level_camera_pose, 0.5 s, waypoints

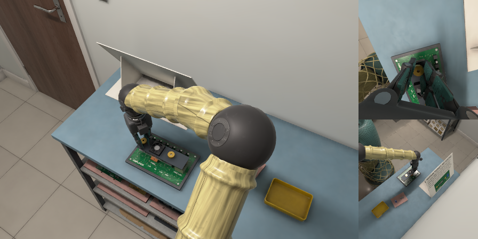R -158 912 613, 1 100 0, 89 -1 46, 21. Base. Camera 997, -2 79 61, 100 3 0
R460728403501600500589499546021 B500500500

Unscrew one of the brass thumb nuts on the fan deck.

R460728403501600500499500600019
